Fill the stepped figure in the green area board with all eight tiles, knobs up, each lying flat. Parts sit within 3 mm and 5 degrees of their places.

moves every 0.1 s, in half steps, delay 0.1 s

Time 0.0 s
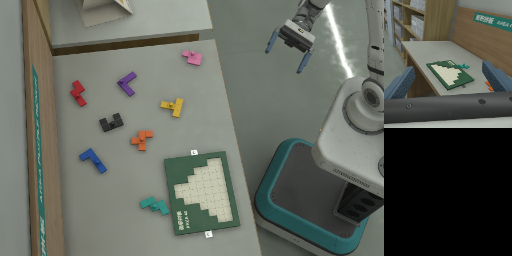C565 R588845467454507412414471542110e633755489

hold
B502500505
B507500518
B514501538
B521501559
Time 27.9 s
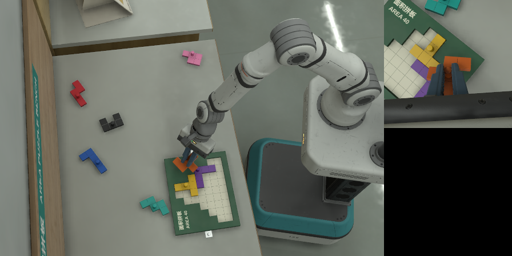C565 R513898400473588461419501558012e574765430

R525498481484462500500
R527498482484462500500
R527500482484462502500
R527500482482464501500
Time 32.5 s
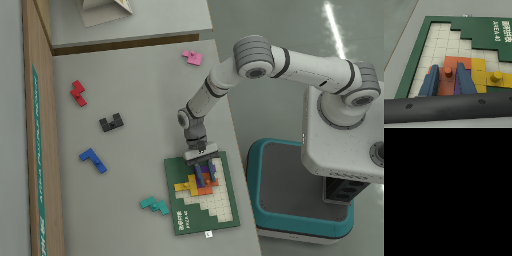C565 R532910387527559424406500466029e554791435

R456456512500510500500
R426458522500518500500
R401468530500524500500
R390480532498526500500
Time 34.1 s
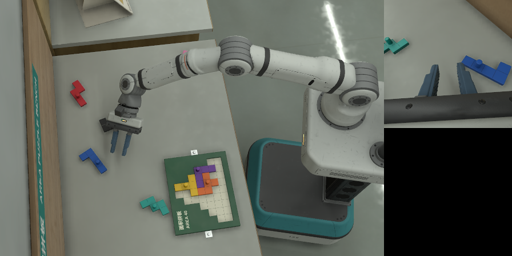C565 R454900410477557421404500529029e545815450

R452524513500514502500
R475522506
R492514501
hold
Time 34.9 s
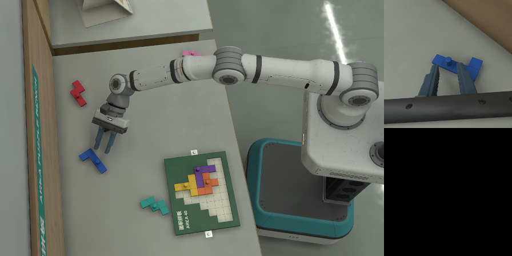C565 R442904413468556423407500538029e543828451

R497504493
R491512480
R486522470
R485526463
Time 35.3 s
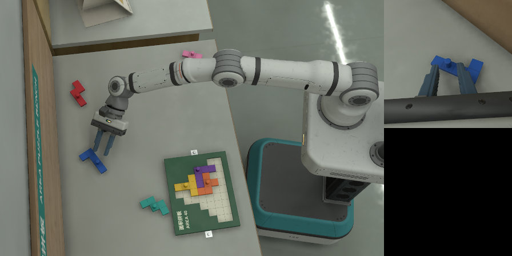C565 R441906411469556423407500538029e543831450

R487524468500502500492
R489518476
R494510485500500502500
hold
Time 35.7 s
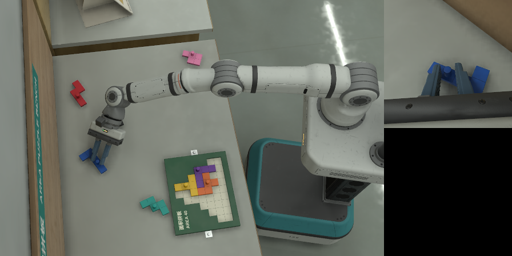C565 R438911405468556424408500538021e542839447

hold
hold
R500498500500500500487
hold
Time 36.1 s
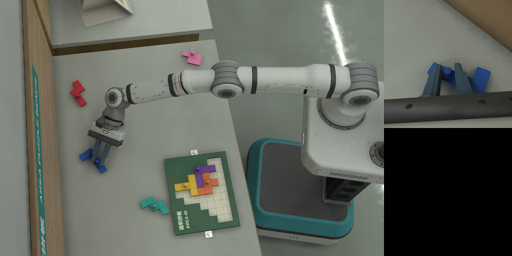C565 R438911404468556423407499538016e542841446

hold
hold
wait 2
R502484500500502498500
R504468499501504496500
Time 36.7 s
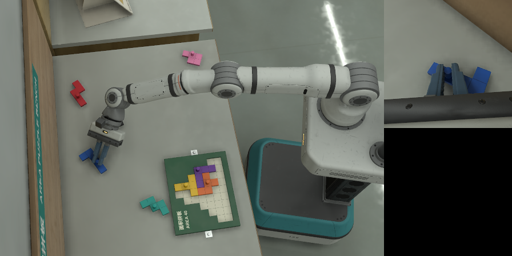C565 R438911404468556423407499538012e542841446

R515454494499510490500
R526456490499518482500
R534462487500526476500
R540472486500530476500
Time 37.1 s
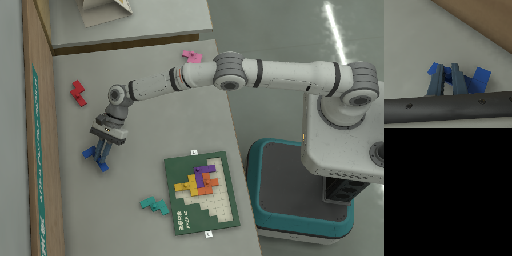C565 R442903403466558426412508547012e543826445

R545480484501530476500
R545484484501532476500
R545488484503532478500
R547490483505534480500
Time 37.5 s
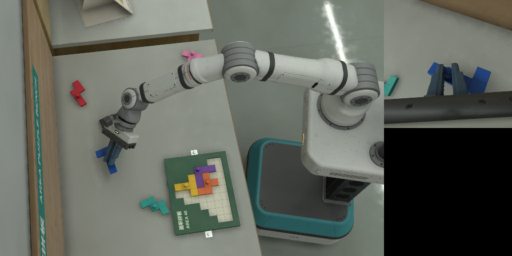C565 R450899400461564434427521565012e547807441

R549494483505534480500
R549494481505534480500
R549498483507534483500
R551498481508536485500
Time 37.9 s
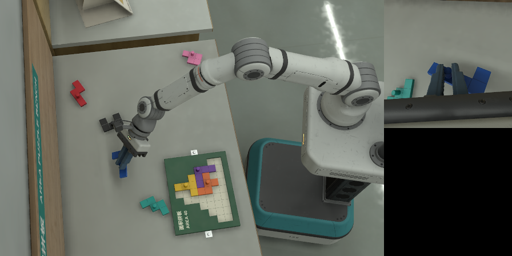C565 R460897397455572447448528581012e553793435

R555500482508536485500
R555500480510536485500
R557500480510536487500
R558500478512536490500
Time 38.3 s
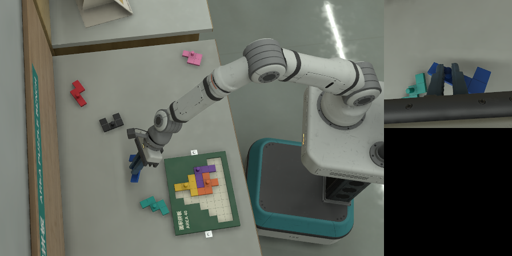C565 R471898393452579463473526593012e559783428

R560500478511536492500
R562500479513536494500
R564502479513538496500
R566502479514538498500
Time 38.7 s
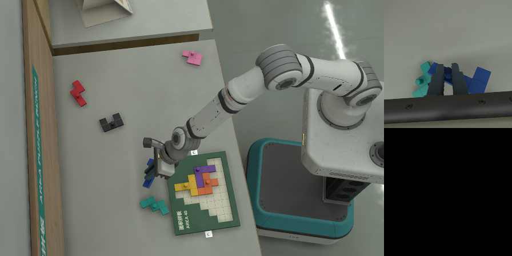C565 R483898389449584483499519598012e567776419

R566500479514538500500
R566500477514536500500
R566500477516536502500
R566502477518536505500
